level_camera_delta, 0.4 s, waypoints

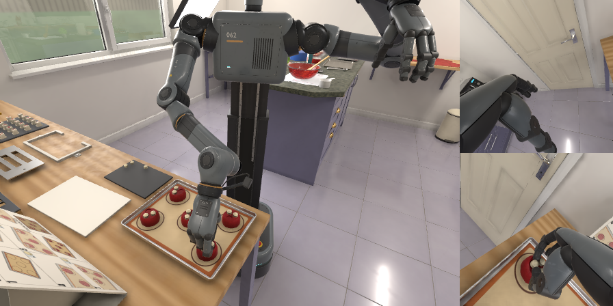R -43 540 404, 1 100 0, -30 1 -95, 5, tips 16 30 107, 25 58 109, 6 45 63, -14 43 56. L 387 127 593, -2 100 0, -11 0 99, 96, tips 17 13 122, 29 -106 123, 6 -107 125, -18 -107 121. Base. Camera 572, 1 53 85, 100 -2 0

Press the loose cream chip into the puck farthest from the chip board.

R502486514500500500505t501498500i501507500m500498509r500497507 L500500500
